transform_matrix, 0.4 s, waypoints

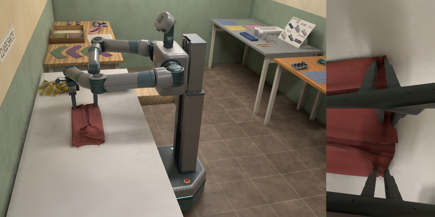R 522 -98 796, 2 0 -100, 3 -100 0, 20. L 662 -91 797, -1 -1 -100, 3 -100 1, 20. Base. Camera 554 1785 1805, -23 -84 -49, -97 24 4
right matrix: 0.999 0.032 0.019 0.522 0.032 -0.999 -0.002 -0.098 0.019 0.003 -1.000 0.796; gripper: 0.020
left matrix: 0.999 0.035 -0.014 0.662 0.034 -0.999 -0.008 -0.091 -0.014 0.007 -1.000 0.797; gripper: 0.020
base: 0.000 0.000 0.000

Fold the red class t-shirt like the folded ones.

right matrix: 0.999 0.031 0.022 0.522 0.031 -1.000 -0.002 -0.094 0.022 0.003 -1.000 0.793; gripper: 0.012
left matrix: 0.999 0.034 -0.018 0.663 0.034 -0.999 0.001 -0.086 -0.018 -0.002 -1.000 0.793; gripper: 0.012
